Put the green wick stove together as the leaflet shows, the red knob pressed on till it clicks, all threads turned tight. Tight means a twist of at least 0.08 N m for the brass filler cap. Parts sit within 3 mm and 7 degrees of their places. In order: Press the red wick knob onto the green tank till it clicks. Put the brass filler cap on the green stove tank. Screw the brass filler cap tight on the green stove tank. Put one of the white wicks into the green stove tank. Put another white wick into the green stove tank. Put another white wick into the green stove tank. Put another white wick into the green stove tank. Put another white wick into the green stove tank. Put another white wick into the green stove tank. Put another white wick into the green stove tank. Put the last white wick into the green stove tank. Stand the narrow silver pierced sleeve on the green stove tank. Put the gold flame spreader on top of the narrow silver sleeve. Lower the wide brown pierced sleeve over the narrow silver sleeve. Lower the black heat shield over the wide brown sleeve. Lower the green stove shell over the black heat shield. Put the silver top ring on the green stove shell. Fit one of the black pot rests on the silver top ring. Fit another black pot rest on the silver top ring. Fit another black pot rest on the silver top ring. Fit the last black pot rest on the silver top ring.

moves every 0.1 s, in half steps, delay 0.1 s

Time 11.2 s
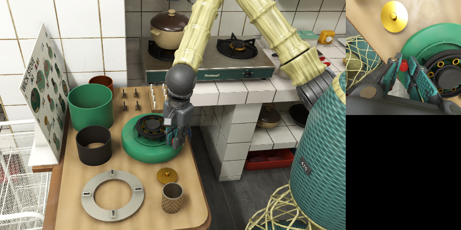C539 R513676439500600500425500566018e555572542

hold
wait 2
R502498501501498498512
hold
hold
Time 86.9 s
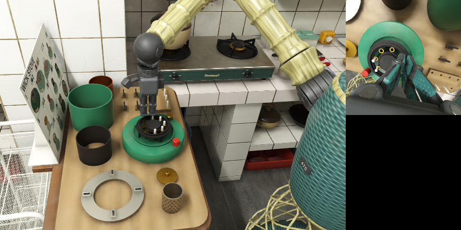C539 R490664461500600500485500599006e560579554

R500510500
R501510498
R501510498
R501508498
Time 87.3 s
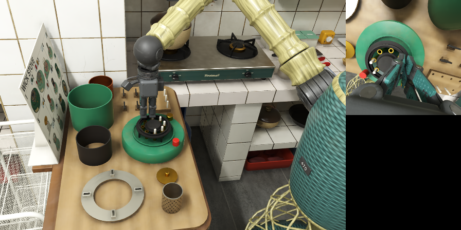C539 R489667461500600500485500599006e559581555

hold
hold
hold
hold
R500500500500500500511
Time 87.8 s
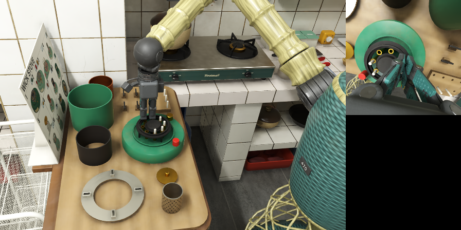C539 R489668461500600500485500599006e558581555

hold
hold
hold
R502496501
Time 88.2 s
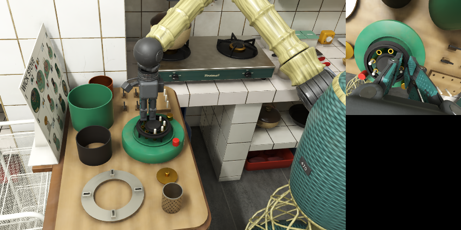C539 R489668461500600500485500599017e558581555

R501480503
R503466514
R508468546e534510540
R512482581e548530567
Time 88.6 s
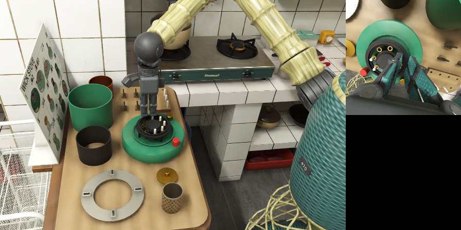C539 R490663463500600500484500599017e560580556

R516502606e558546584
R519514614e564554586
R521522617e566566587
R521526617e567574583
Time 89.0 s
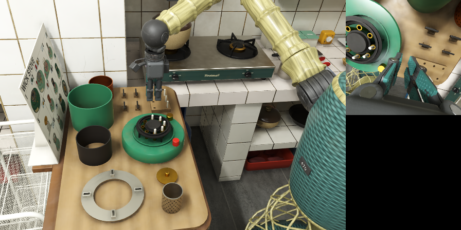C539 R494664486500600500485500599017e573589572

R519534614e564580575
R517538609
R514542588
R510542564
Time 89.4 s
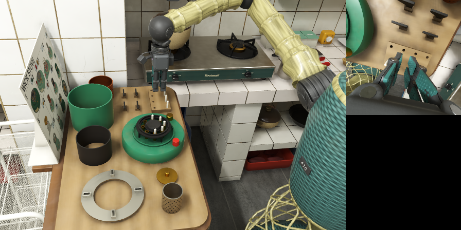C539 R498671510500600499485501599017e587607589

R507540533
R503534510
R500518500
hold
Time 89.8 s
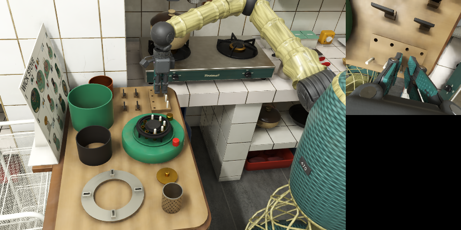C539 R499680517500600500485500599017e591616594

hold
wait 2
R501498496
hold
hold
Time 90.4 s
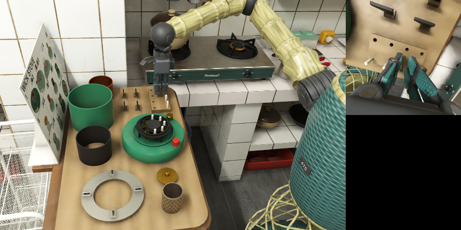C539 R499680517500600500485500599017e591615594

hold
R501500498500500500483
hold
hold
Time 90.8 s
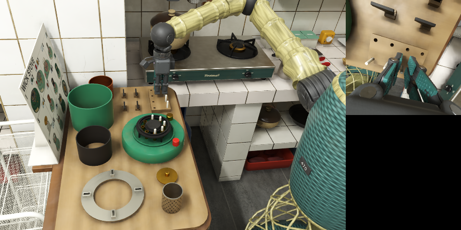C539 R499680517500600500485500599011e591615594

hold
R501494498
R501480498
R499462497
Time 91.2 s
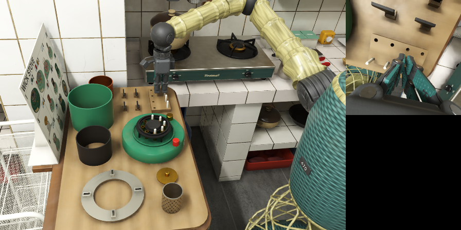C539 R499679517500600500485500599006e591615594

R498440489e498480493
R495426473
R491424445
R486428418
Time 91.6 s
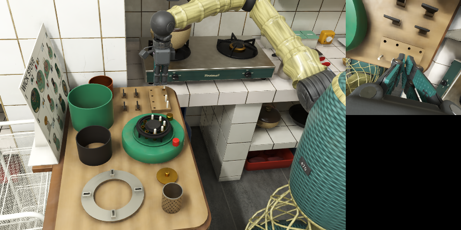C539 R498666513500600500485500599006e590610592

R483442397e448416438
R481454390e444424432
R480468388e444430428
R481476386e443436423
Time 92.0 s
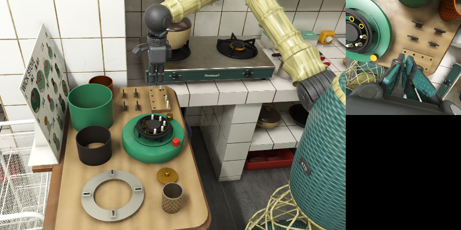C539 R494654491500600501485499599006e580592578

R479482383e443442419
R479488383e442450416
R479498383e442458414
R478506387e443466413
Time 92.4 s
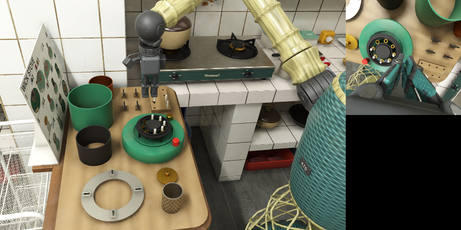C539 R490651466500600501485499599006e567578560

R482516395e447478420
R485526413e454490434
R492536448
R496536482
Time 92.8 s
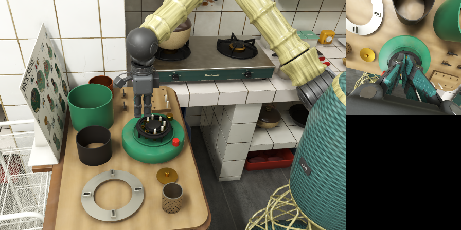C539 R486655445500600501484499599006e555572542

R498522499
R499508502
hold
hold
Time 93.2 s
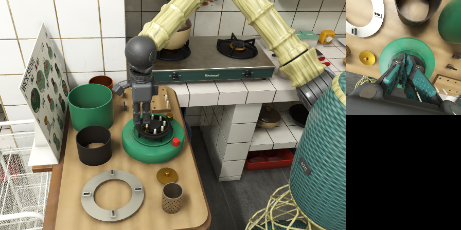C539 R486659444500600500484500599006e552573540

hold
hold
R499500502
hold
hold
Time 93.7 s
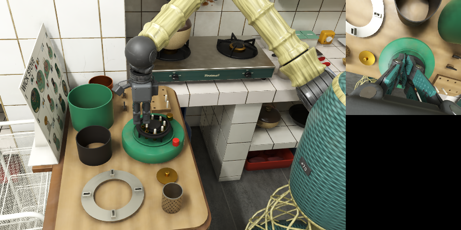C539 R485659444500600500485500599006e553573540

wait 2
R503502499
R502506501
R500510500
R501510498
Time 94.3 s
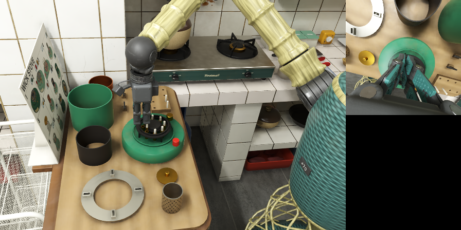C539 R486660445500600500485500599006e553573540

R501510498
R502510501
R502512501
R500512500
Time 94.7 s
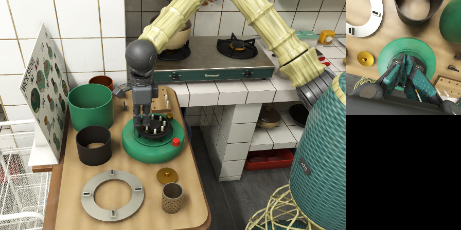C539 R486662444500600500485500599006e552574540

R500510500
R501510498
R501512498e494510504
R500512500e494510504
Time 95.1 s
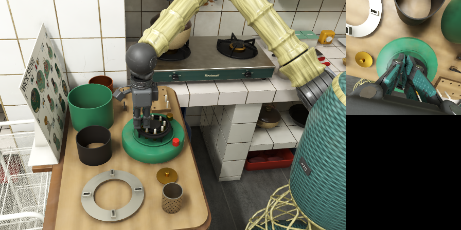C539 R486664444500600500484500599006e551574540

R500510500
R500508500
R501506498
hold
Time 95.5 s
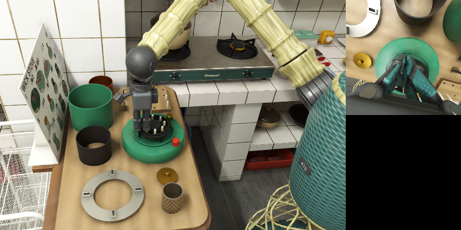C539 R486667444500600500485500599006e550576540

R500500500
hold
R502500501500500500511
hold
hold
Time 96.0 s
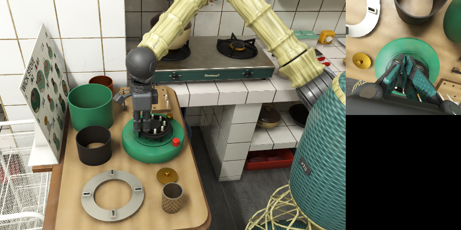C539 R486667444500600500485500599006e550576540

hold
hold
R500488500
R501472503
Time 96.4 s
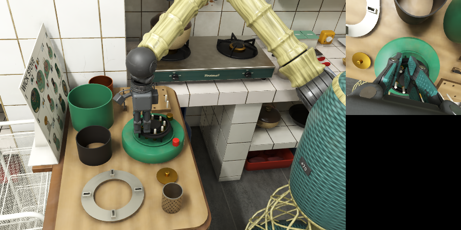C539 R486667445500600500485500599017e550576540

R506464524
R515470557e535508554
R521484587e547522580
R525498605e556530591
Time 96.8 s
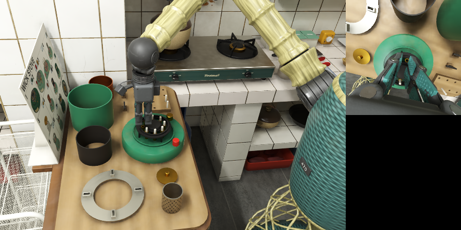C539 R487661450500600500485500599017e555575546

R525508610e559538593
R527514610e562546591
R527518610e563554588
R526524612e565560584
